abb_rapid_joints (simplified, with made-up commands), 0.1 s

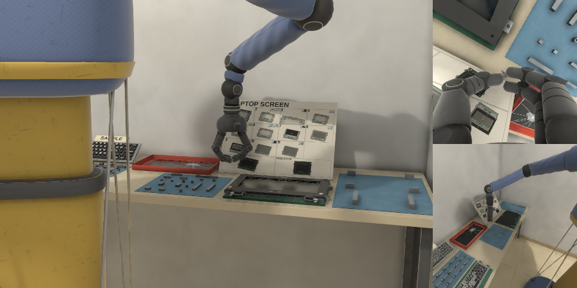R joints 60 62 -84 88 -68 -13 20, 694 -545 47, 1 0 -100, -5 100 0, 1, tips 0 -14 158, 15 11 160, -15 8 159. Torso joints 916. Base. Camera -1107 -269 442, 98 -12 -18, -12 -99 0
MoveAbsJ [60.4,62.0,-84.2,88.2,-68.2,-13.2,19.9], v10, fine, tool0;
g_MoveTo 1.4;
Set_thumb [0.0,-14.2,158.3];
Set_index [15.2,11.2,160.3];
Set_middle [-15.2,8.1,159.4];
Set_torso [915.8];
Set_base [0.0,0.0,0.0];

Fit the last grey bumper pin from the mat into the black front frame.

MoveAbsJ [60.9,63.3,-84.9,89.8,-68.3,-12.6,10.9], v80, fine, tool0;
g_MoveTo 0.0;
Set_thumb [0.0,-13.7,157.8];
Set_index [15.2,9.5,159.5];
Set_middle [-15.2,8.0,159.5];
